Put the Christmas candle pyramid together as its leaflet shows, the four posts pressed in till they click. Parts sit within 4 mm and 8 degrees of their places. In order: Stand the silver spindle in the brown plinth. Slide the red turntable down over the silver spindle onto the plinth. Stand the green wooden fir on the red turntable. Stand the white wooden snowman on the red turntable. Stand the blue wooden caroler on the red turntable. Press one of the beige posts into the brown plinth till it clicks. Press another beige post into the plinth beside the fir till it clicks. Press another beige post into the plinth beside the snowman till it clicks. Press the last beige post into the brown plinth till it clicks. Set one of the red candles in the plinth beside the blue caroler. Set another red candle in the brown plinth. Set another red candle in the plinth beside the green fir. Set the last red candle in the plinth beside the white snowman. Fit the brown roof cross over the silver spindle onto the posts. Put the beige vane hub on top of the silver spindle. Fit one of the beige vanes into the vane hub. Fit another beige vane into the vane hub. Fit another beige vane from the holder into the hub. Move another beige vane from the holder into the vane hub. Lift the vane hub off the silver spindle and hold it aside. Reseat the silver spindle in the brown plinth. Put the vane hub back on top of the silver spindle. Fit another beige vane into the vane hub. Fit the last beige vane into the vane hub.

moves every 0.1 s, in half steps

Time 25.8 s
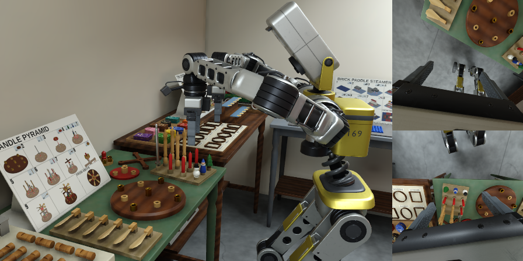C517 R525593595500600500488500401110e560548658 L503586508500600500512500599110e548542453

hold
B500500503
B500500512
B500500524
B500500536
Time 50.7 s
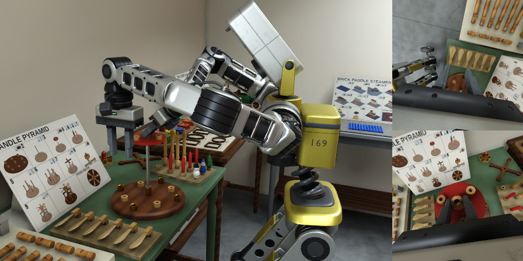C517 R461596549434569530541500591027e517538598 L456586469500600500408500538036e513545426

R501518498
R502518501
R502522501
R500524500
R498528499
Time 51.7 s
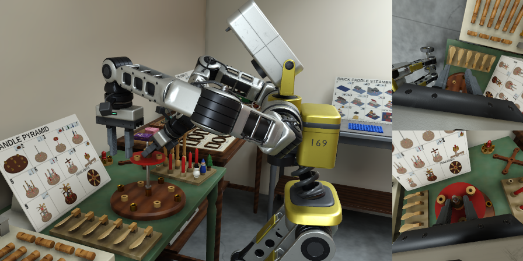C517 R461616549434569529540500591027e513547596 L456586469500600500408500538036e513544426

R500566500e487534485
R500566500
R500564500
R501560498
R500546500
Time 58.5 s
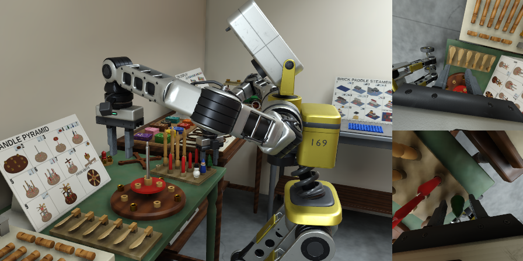C517 R519652615500600499584500554052e570571659 L456586469500600500408500538036e513544426

R500500500500500500460
R500500500500500500460
R500500500500500500490
R500500500500500500490
R500500500500500500490
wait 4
R500482500
R500462500
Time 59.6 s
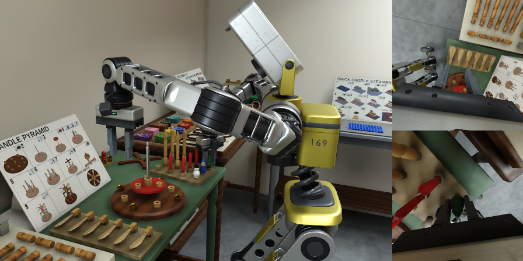C517 R519651615500600499584500554030e570570660 L456586469500600500408500538036e513545426

R498444499
R497434498
R494434491
R491440483500498500500
R482450474
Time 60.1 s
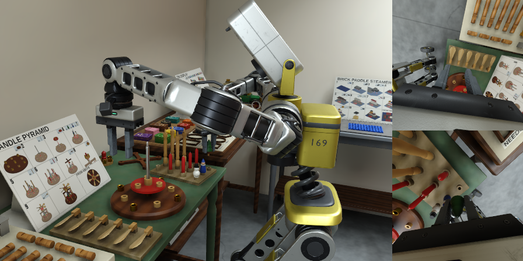C517 R518635614500600499584501554030e572567660 L456586469500600500408500538036e513545426

R477458467500498500500
R472468458500496500500
R466474449500496500500
R459482438500496500500
R453488429500496500500e413468459
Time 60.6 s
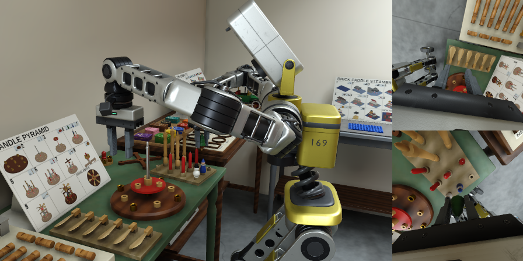C517 R509625600500600500582500557030e556560655 L456586469500600500408500538036e513544426

R448488420500494500500
R444488415499494502500
R441488412497494500500
R441488412499492502500
R444490412500494500500
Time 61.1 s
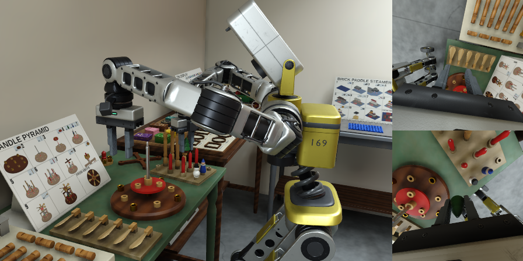C517 R494622577500600500578500562030e531554637 L456586469500600500408500538036e513545426

R443488413499494502500
R443488416499494502500e445492420
R447490422499494502500
R455496433499494502500
R463504444
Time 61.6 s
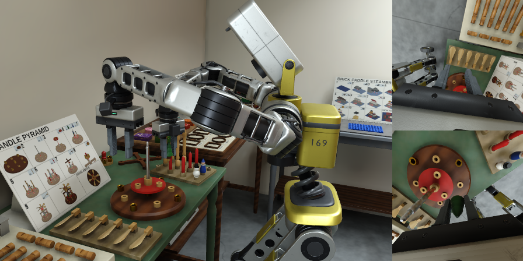C517 R479619554500600500575500567030e516554616 L456586469500600500408500538036e513544426

R468516456500496500500
R476528466
R482542474
R486548482
R493542490499498502500
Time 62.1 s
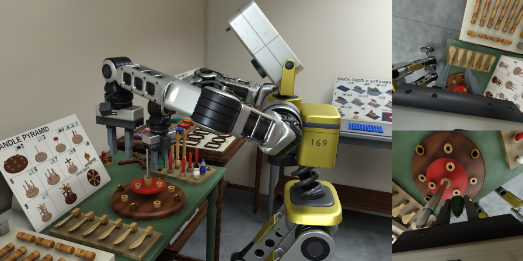C517 R473628545501600500573500568030e511560605 L456586469500600500408500538036e513545426

R498532496
R500518500
hold
hold
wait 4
R500506500
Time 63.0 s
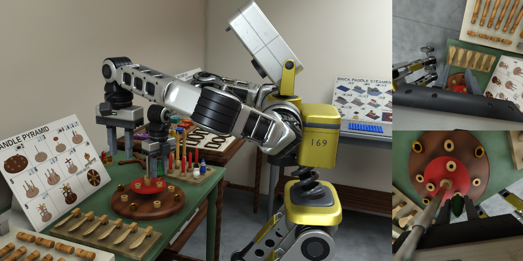C517 R473633545500600499573501569030e510562605 L456586469500600500408500538036e513545426

R500514500
R500518500502500501500
R500518500
R500518500
R500516500
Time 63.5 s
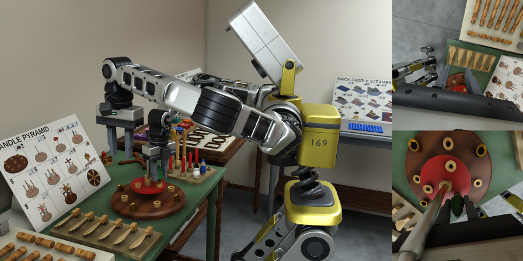C517 R473636544500600500573500569030e510564604 L456586469500600500408500538036e513544426

R499514502
hold
hold
R500500500500500500515
hold
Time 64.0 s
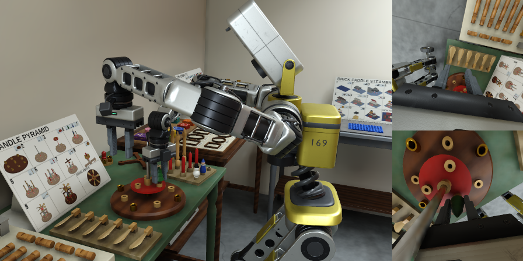C517 R473638545499600500573500569030e510565604 L456586469500600500408500538036e513545426

hold
hold
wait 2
R500484500
R500466500
R500444500
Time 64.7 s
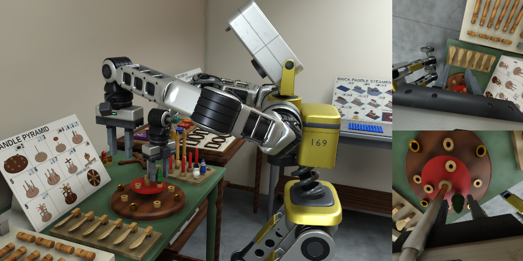C517 R473635545499600500573501569045e510563604 L456586469500600500408500538036e513545426

R502432501
R505438506
R511454516501502498500
R521478531501504498500
R532498547500506500500
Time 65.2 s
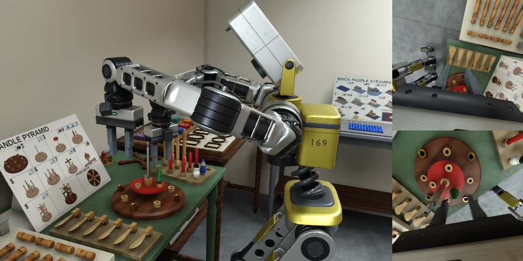C517 R475621548500600500574500568045e513556609 L456586469500600500408500538036e513545426

R544514561500508500500
R551522572500508500500
R555524577500508500500e543498576
R556524578501508498503e550498576
R556524578501508498500e554506574
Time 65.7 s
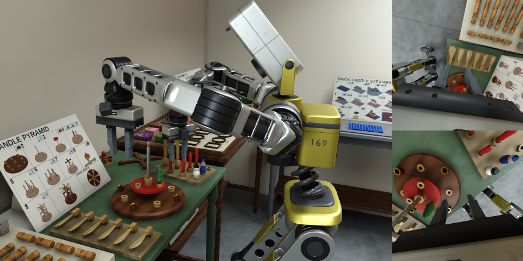C517 R489626568499600500579500562048e524555629 L456586469500600500408500538036e513545426

R555524577498510499500e559510571
R553524576500508500500
R551524572501508498500
R542526557501506498500
R530530540501504498500
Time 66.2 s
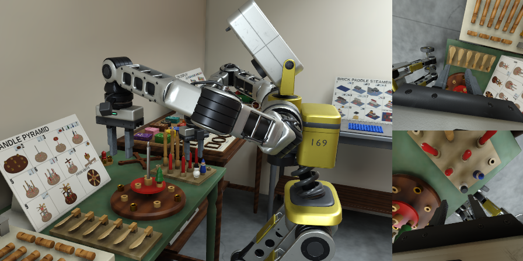C517 R503633588499600500583501556048e541559646 L456586469500600500408500538036e513545426

R517530523
R507526510
R502516504
hold
hold
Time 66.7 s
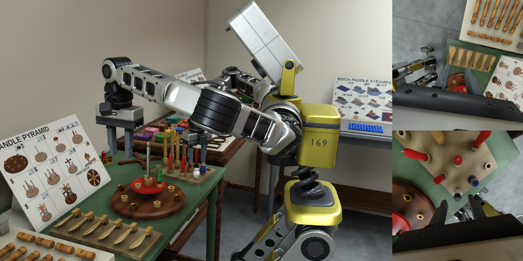C517 R506639591500600500584500555048e543562649 L456586469500600500408500538036e513544426

hold
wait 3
R498514499500502500500
R498532499
R498546499
R500552500
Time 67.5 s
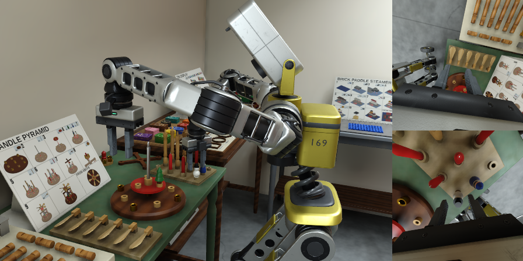C517 R505646591500600500584500554048e541565648 L456586469500600500408500538036e513544426

R500546500e491516498
R501530498499500502500e496508499
R501514498
R500504500
hold
R500500500500500500460
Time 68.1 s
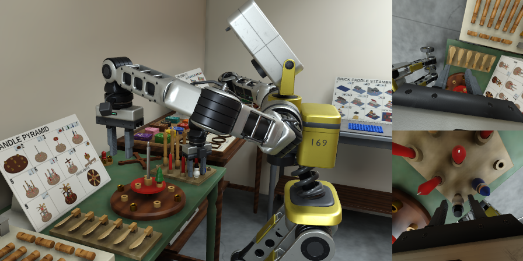C517 R505652591500600500584500554048e540568647 L456586469500600500408500538036e513544426

R500500500500500500460
R500500500500500500460
R500500500500500500490
R500500500500500500490
R500500500500500500490
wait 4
R500482500
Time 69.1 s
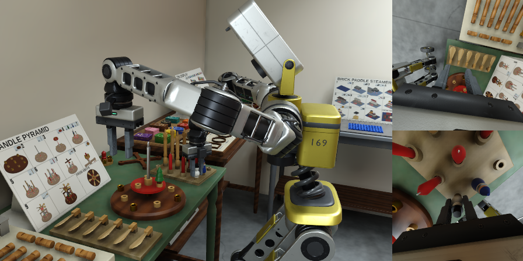C517 R506652591500600500584500554026e540568647 L456586469500600500408500538036e513544426

R500464500
R497454498500494500500
R492456497500488500500
R486470492500482500500
R481484485501474498500
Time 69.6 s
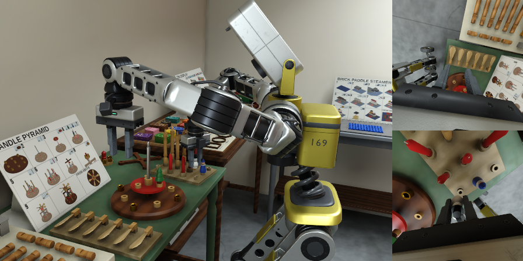C517 R503641589499600500578500563026e541563647 L456586469500600500408500538036e513544426

R478490483500468500500
R475492483500464500500
R475492481500462500500e476488479
R475492481500462500500
R473492482500464500500
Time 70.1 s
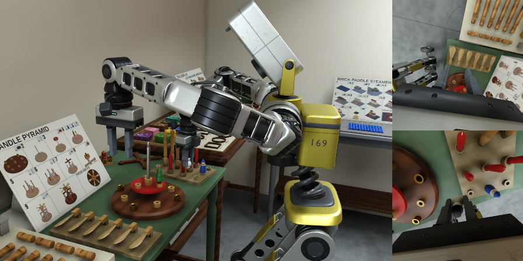C517 R496639584500600500551500586026e534561642 L456586469500600500408500538036e513545426

R473492482500464500500
R473492482499462502500
R475492483499462502500
R475492481500464500500
R475492481500464500500
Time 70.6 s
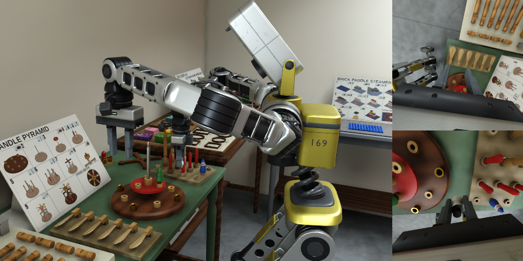C517 R489637579500600500517500598026e529561637 L456586469500600500408500538036e513545426

R473492482500462500500
R473492482500462500500
R473492482500464500500
R476492482500464500500
R476492482499464502500
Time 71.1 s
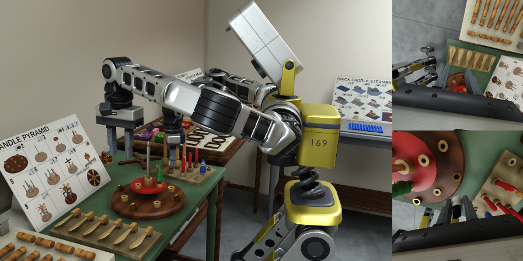C517 R482635574500600500481500598026e524562631 L456586469500600500408500538036e513545426

R473492482499464502500
R473492482500462500500
R473492482502462501500
R475492481502462501500
R475492481500462500500
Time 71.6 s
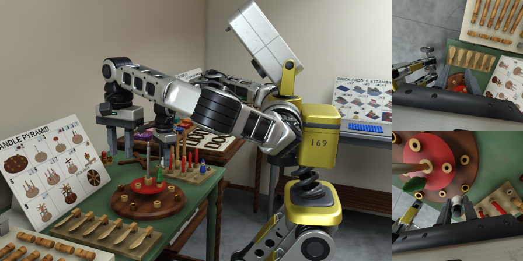C517 R475632569500600500447500585026e519563625 L456586469500600500408500538036e513545426

R473492482500464500500e485496473
R475492483499464502500
R475490481499462502500
R473492482500462500500
R473492482500464500500
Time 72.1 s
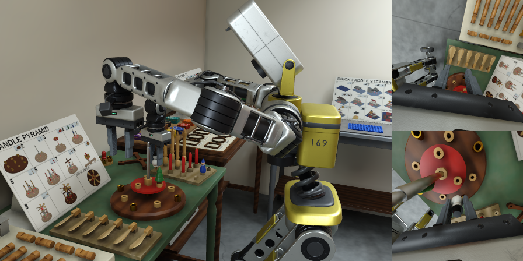C517 R468630564500600500423500564026e515563618 L456586469500600500408500538036e513545426

R476492482500464500500
R476492482500464500500
R475494483502466501500
R478500486502470501500
R486508489499476502500
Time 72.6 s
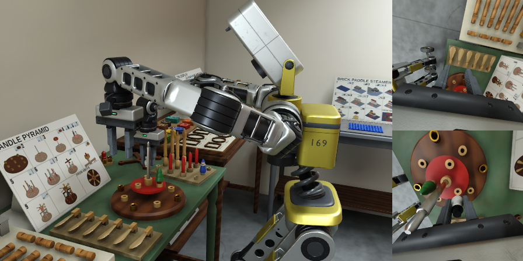C517 R461629559500600500406500533026e512564610 L456586469500600500408500538036e513545426

R492518494499486502500
R495524496
R498516499
R500506500500500500500
hold
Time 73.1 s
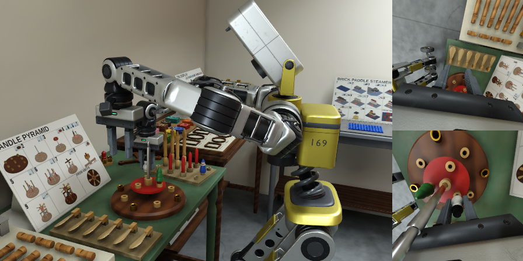C517 R460633559499600500404499529026e511567609 L456586469500600500408500538036e513545426

hold
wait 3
R502506501501498498500
R502512501502498497500
R500516500
R500516500
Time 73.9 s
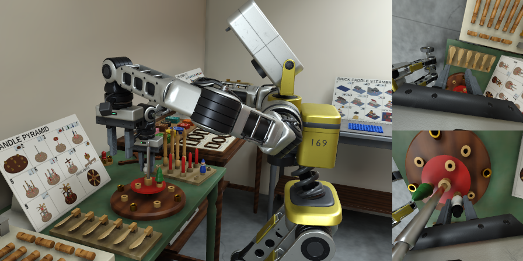C517 R460636559501600501404501529026e511568608 L456586469500600500408500538036e513545426

R500514500
R500514500498500499500
hold
hold
hold
R500500500500500500515
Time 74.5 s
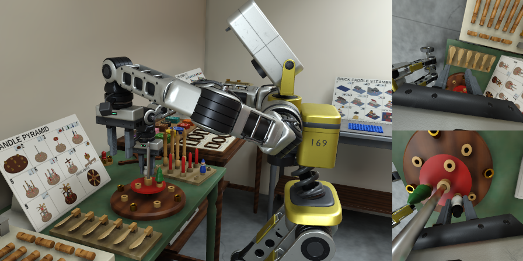C517 R460638559501600500404501529026e511570608 L456586469500600500408500538036e513545426

hold
hold
hold
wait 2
R500484500
R500464500
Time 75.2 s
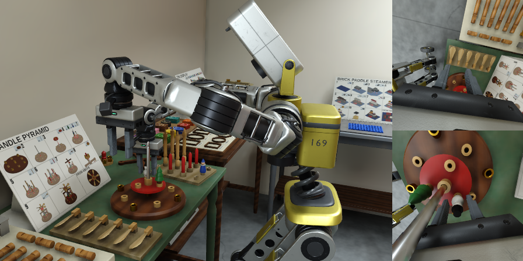C517 R460637559502600500404501529041e511569608 L456586469500600500408500538036e513545426

R500442500
R500430503
R507440508500506500500
R518460516500512500500
R531484526500520500500
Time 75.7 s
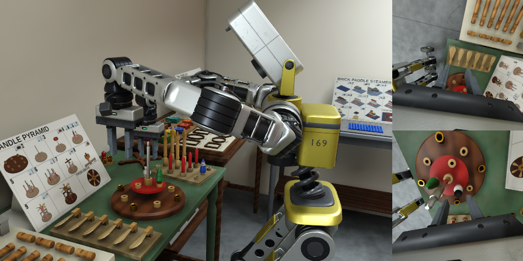C517 R462622560501600500405501532041e513561611 L456586469500600500408500538036e513545426

R540502533500528500500
R547510541501532498500
R552512544501536498500e532488554
R553514546500536500500
R553512546500536500503
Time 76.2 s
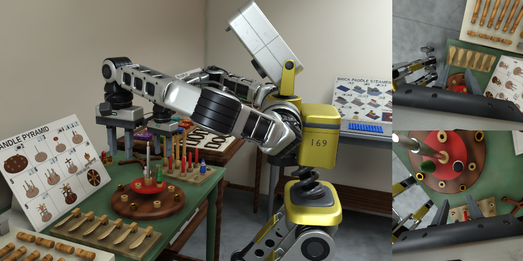C517 R475624572501600500420501560041e521559626 L456586469500600500408500538036e513545426

R553512546500536500500
R553512546500536500500
R553512546501536498500
R552512544501536498500
R553514546500536500500
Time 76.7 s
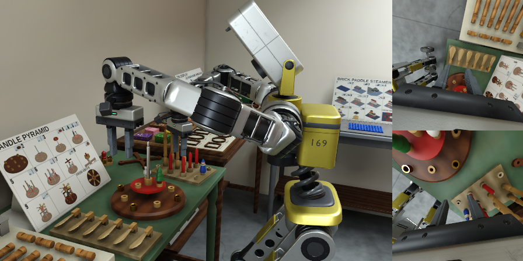C517 R490627584501600500446500584044e533559641 L456586469500600500408500538036e513545426

R553514546500536500500
R553512546501536498500
R553512546501536498500
R552512544500534500500
R548512542500532500500e560508531
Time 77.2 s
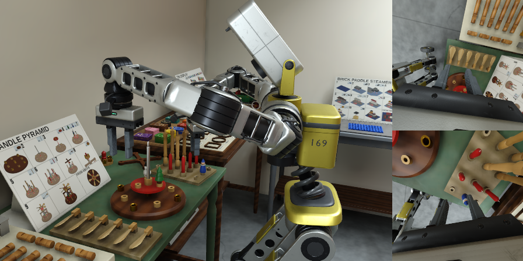C517 R504630596500600500475500597044e550562652 L456586469500600500408500538036e513545426

R539516535501528498500e547504521
R531522526501520498500
R519526515500512500500
R508526506
R502516504
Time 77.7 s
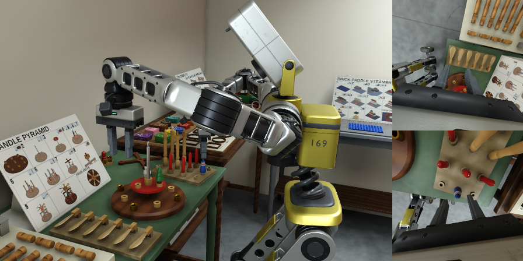C517 R512637603500600500494500600044e558565656 L456586469500600500408500538036e513545426

R500506500
hold
hold
hold
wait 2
R500516500
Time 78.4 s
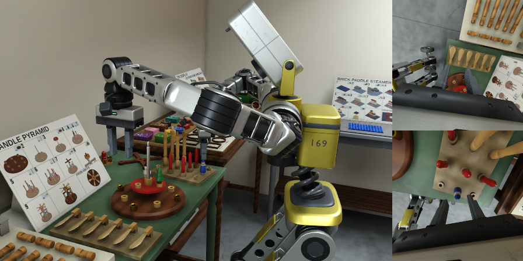C517 R512638603500600500494500600044e558565656 L456586469500600500408500538036e513545426

R500534500500502500500
R500550500
R500556500
R500548500
R500532500
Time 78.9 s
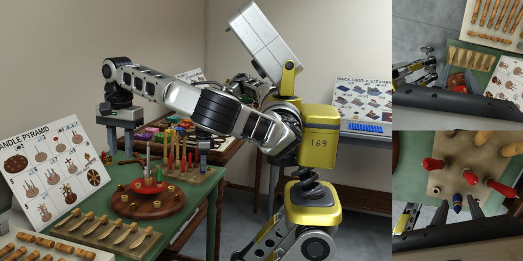C517 R512651603501600500495500600044e555570655 L456586469500600500408500538036e513545426

R500516500
hold
hold
R500500500500500500460
R500500500500500500460
R500500500500500500463
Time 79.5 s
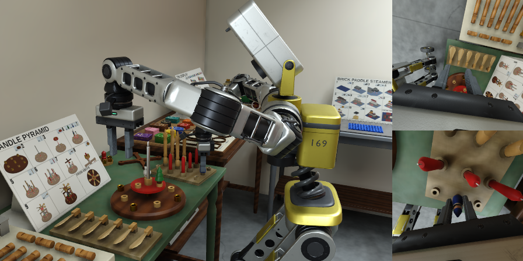C517 R512652603500600500495500600025e555571655 L456586469500600500408500538036e513545426

hold
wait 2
R500484500
R500466500
R494452495502506501500
R484446491500512500500e489472491
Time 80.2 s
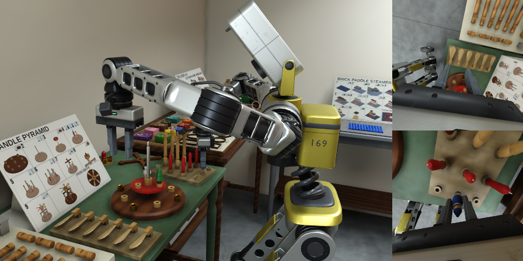C517 R512645603500600500497500600025e556569656 L456586469500600500408500538036e513545426

R472452484500518500500e474472485
R463464479500526500500
R455468473500532500500
R452468471500534500500
R450468470500536500500
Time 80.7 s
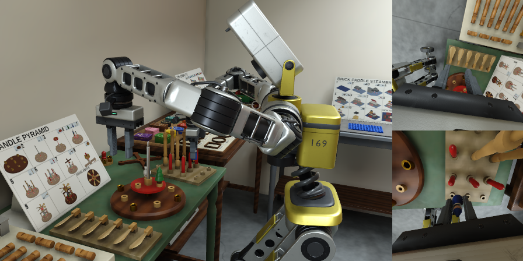C517 R501634597500600500522500597025e546563650 L456586469500600500408500538036e513545426

R449466471500536500500
R449466471500536500500
R450466470502536501500
R450468470502536501500
R451466468499536502500
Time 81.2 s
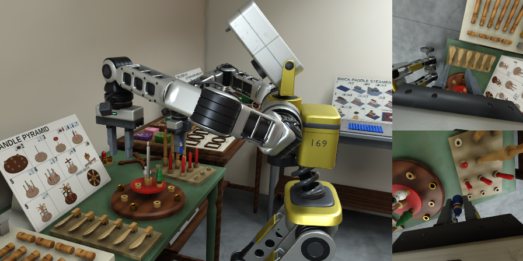C517 R487625588500600501555499584025e534558641 L456586469500600500408500538036e513545426

R454466468499536502500
R456466466500534500500
R458468463500534500500
R460468460500536500500
R464466458500536500500
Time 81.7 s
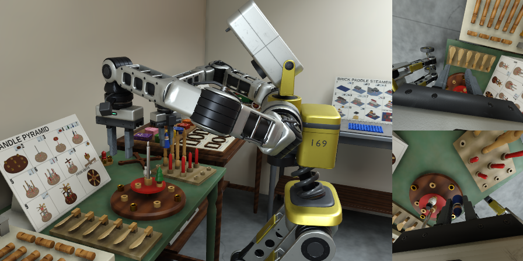C517 R475616578501600500580499560025e525554630 L456586469500600500408500538036e513545426

R466466456500536503500e475476453
R467468455500536503500e476476449
R471468453500536500500
R472468451500536500500
R473466449500536500500
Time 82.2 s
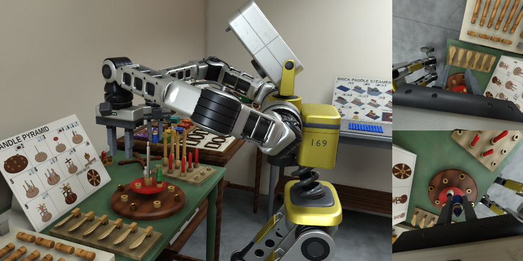C517 R466606565500600500596500529025e518548615 L456586469500600500408500538036e513545426

R474466448500536500500
R474466448500536500500
R475466451500534500500
R474470452500532503500
R478476456500528503500
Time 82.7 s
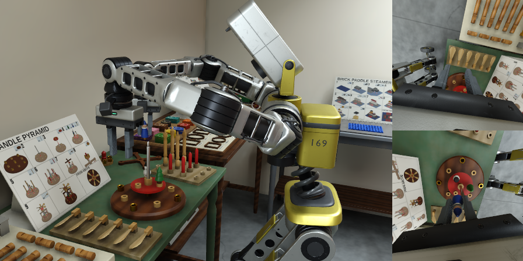C517 R459597551500600501600500495025e514545598 L456586469500600500408500538036e513545426

R482484464500526500500
R485498471500522500500
R487510475500518500500
R489526479500514500500
R491542483499512502500
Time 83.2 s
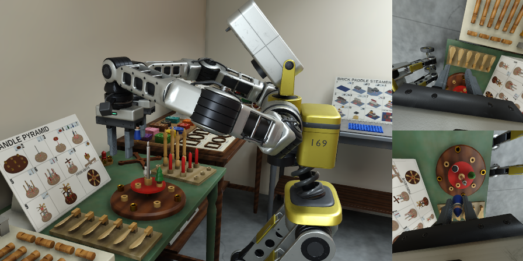C517 R455598543501600501597500475025e512548586 L456586469500600500408500538036e513545426

R494556488499508502500
R498562493500504500500
R500564497
R500564500
R499564502
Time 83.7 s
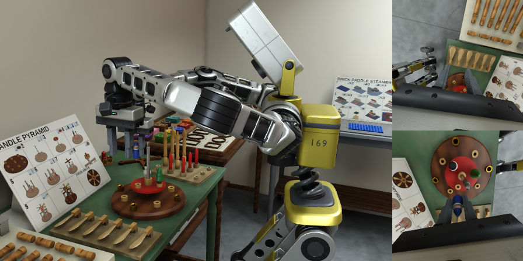C517 R454615541500600501596500471025e509555587 L456586469500600500408500538036e513545426

R500564500
R500564500
R500560500
R500546500
R500532500
